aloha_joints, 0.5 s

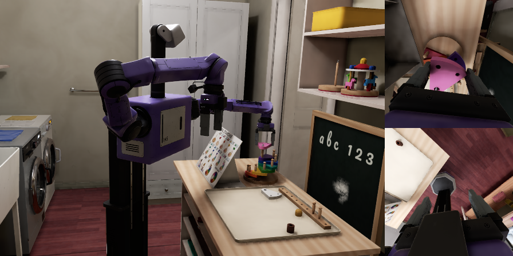R joints 151 48 61 114 -10 -114 95, 385 -175 1258, 0 0 -100, 0 -100 0, 94. L joints 102 95 72 53 -45 -105 -73, 316 753 1002, 7 -14 -99, 89 45 0, 82. Torso joints 831. Base. Camera 865 -1234 1505, -45 87 -21, 88 47 3
[1.774, 1.661, 1.263, 0.925, -0.785, -1.840, -1.270, 0.88, 2.642, 0.829, 1.056, 1.991, -0.171, -1.993, 1.652, 1.00, 0.831, 0.000, 0.000, 0.000]

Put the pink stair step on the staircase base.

[1.710, 1.627, 1.141, 0.899, -0.749, -1.654, -1.383, 0.77, 2.641, 0.829, 1.056, 1.990, -0.171, -1.993, 1.651, 1.00, 0.831, 0.000, 0.000, 0.000]
